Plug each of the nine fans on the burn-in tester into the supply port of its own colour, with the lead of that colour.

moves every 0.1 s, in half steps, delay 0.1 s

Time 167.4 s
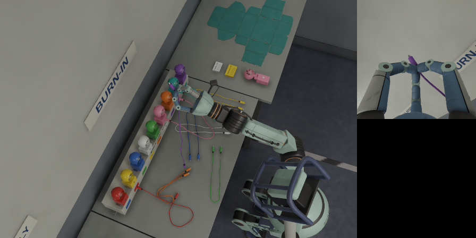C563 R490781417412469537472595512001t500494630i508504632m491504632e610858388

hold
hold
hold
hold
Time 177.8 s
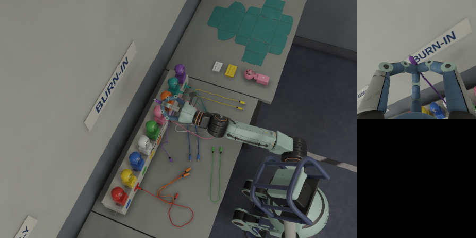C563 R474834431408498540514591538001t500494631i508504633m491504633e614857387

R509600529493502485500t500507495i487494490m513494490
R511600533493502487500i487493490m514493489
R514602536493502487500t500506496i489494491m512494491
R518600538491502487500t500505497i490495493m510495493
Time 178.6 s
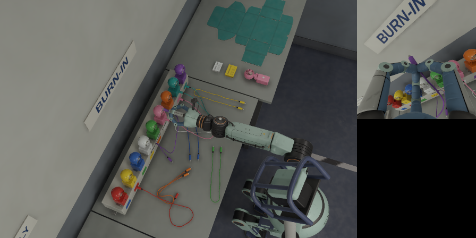C563 R481877448411520541532591526000t500494631i508504633m491504633e615857385

R523594547485504486500i490495493
R523594549483504486500
R523594551482504484500
R525592551480506484500
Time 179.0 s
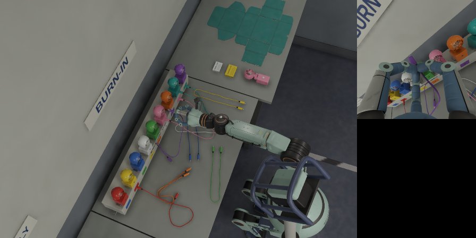C563 R486895458414531541540590515000t500494631i508504633m491504633e611857387

R525592551479506486500
R523592553479506486500
R521592554479506486500
R519590554479508486500
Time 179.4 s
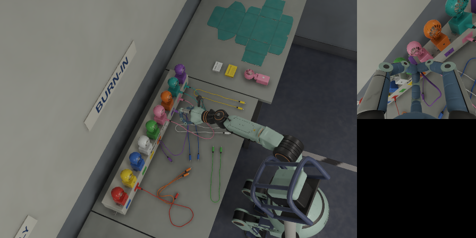C563 R491916469420546538550587500000t500494631i508504633m491504633e604860392

R517594554477508486500
R511594551477506486500
R507596551479506486500
R503596551481506488500
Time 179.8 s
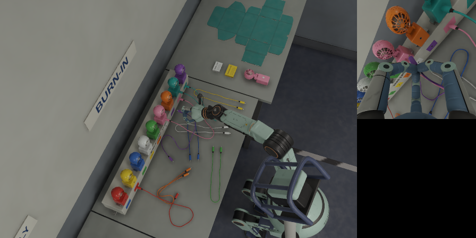C563 R495936480427561533559579483000t500494631i508504633m491504633e595865403

R495596548485506488500
R486592543489504491500
R479584532493502493500
R475566524496500496500
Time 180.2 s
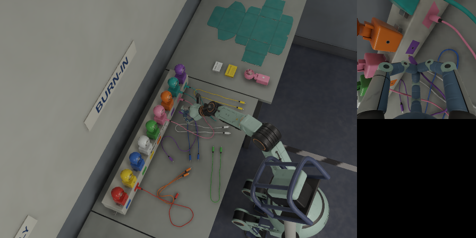C563 R493957490434569528564572473000t500494631i508504633m491504633e585875415

R485534511
R496510504500500500500
hold
hold
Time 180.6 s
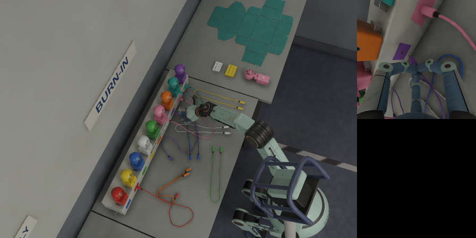C563 R490964492435571527565571472000t500494631i508504633m491504633e582878418

hold
hold
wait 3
R496498500501498508500
R494496501502496518500
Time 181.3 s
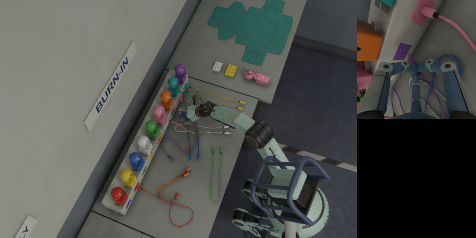C563 R490964492431567527562574473000t500494631i508504633m491504633e582878418

R494496503504494524500
R494498503504494522500
R492500503503498514500
R490504501
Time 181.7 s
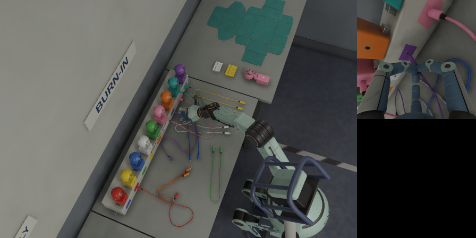C563 R488963493422557526552582476000t500494631i508504633m491504633e583878420

R490506499
R492506501
R492502503
R492498503
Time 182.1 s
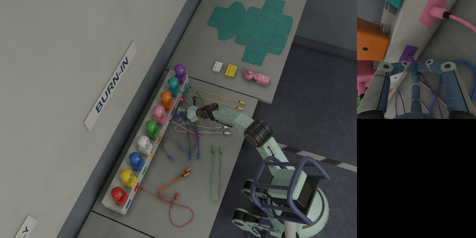C563 R486964493422557526552582476000t500494631i508504633m491504633e581880420

R491498505
R487498507t500506496i489494491m512494491
R485498507i488493490m513494490
R483500506t500507495i487492489m514493489
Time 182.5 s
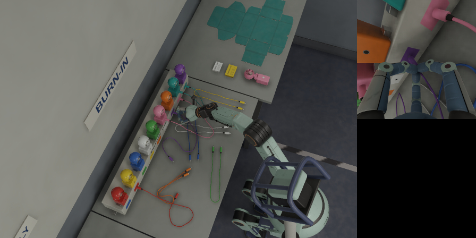C563 R485963494422557526552582476000t500495631i508505633m491505633e581880421

R481502508
R481502506
R483500504
R485502505
